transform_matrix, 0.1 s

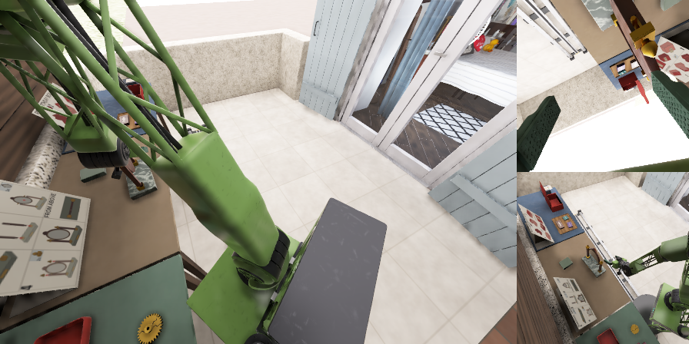R 701 -3 283, 72 -33 -61, 55 81 20, 104. Base. Camera -18 130 758, 36 -53 -76, -83 -56 0
matrix: -0.430 0.549 0.717 0.701 0.480 0.811 -0.333 -0.003 -0.764 0.201 -0.613 0.283; gripper: 0.104
base: 0.000 0.000 0.000

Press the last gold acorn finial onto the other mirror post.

matrix: -0.342 0.619 0.707 0.693 0.590 0.727 -0.351 -0.054 -0.731 0.297 -0.614 0.280
